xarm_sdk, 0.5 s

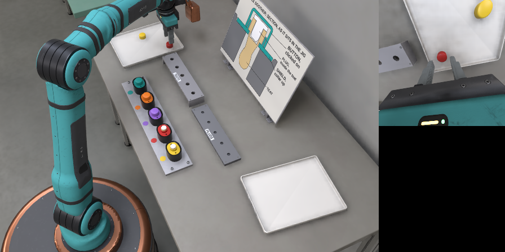R 467 582 902, 1 0 -100, -28 96 0, 40. Camera 407 -778 2003, 6 63 -78, 99 -13 -4
arm.set_servo_cartesian([466.7, 581.5, 901.6, 180.0, 0.5, -164.0])
arm.set_gripper_position(308)

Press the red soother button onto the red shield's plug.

arm.set_servo_cartesian([466.2, 582.0, 885.4, 179.9, 0.5, -164.0])
